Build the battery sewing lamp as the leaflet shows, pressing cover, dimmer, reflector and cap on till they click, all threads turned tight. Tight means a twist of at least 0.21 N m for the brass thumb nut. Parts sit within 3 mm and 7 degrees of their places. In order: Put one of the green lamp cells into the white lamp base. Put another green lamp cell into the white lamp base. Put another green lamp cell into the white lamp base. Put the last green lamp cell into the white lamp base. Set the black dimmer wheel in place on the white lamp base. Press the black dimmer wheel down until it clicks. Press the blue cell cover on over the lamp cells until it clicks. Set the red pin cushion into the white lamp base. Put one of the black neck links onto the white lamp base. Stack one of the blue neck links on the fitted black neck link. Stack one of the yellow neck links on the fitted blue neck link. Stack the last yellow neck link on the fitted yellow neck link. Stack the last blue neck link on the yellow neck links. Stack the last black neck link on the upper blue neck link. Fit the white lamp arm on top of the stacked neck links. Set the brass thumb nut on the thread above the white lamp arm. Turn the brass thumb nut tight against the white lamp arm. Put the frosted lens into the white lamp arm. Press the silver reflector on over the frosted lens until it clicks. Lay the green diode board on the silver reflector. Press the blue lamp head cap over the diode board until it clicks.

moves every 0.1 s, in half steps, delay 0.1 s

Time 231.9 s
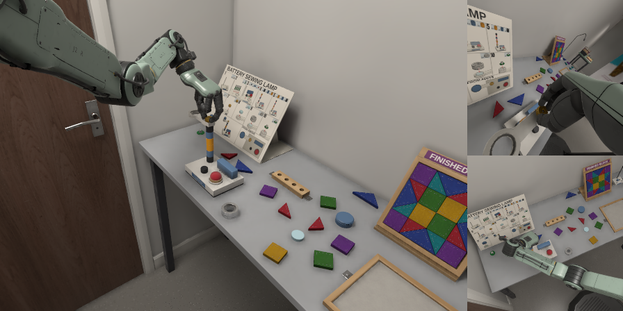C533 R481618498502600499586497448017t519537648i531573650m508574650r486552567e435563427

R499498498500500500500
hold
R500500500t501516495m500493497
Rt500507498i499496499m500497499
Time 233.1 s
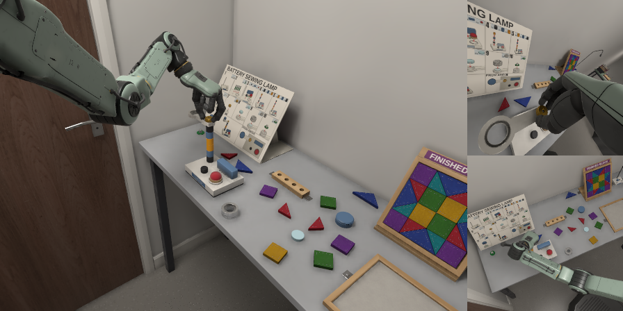C533 R481618498502600499598498481025t520533649i531577650m508577650r486552567e433574417

R500500498500430500500m500501500r500498506
R500502498500430500500r500499506
R500500498502430500500r500499507
R500500500502430500500r500499506
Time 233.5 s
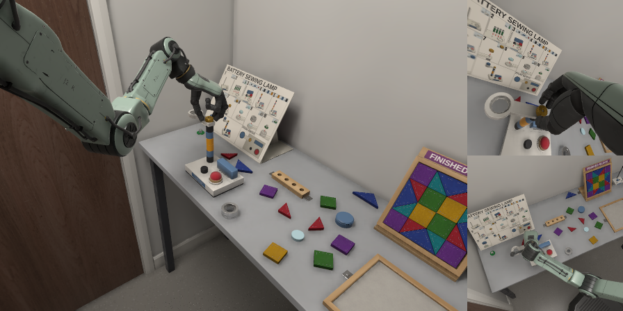C533 R481618498502600500594498534029t520532649i531579650m508580650r487550572e433585403

R502500500502430500500r500498505
R502500500502430500500r500499503
R502502499502432500500m501500500r500499502
R500502500500434502500
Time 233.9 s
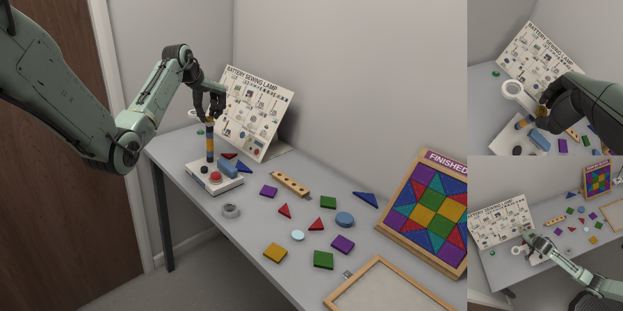C533 R481618498502600502563497578028t520532649i531579650m508580650r487549579e437590394

R500500500500434502500
R502500500501432502500
R502502500500430502500
R502500500500430502500
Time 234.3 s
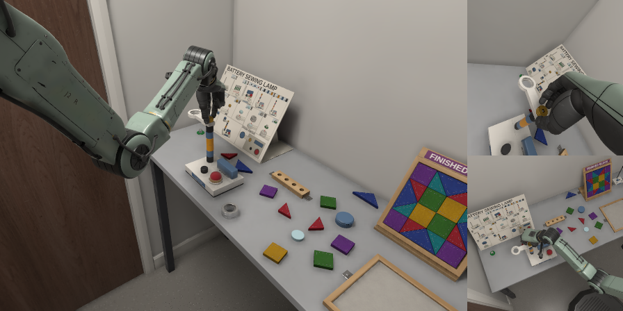C533 R481618498501600503516497599028t520532649i531579650m508580650r487548580e443589393

R502500500500430502500
R502500500499430504500
R502500500499430504500
R500500500500432502500
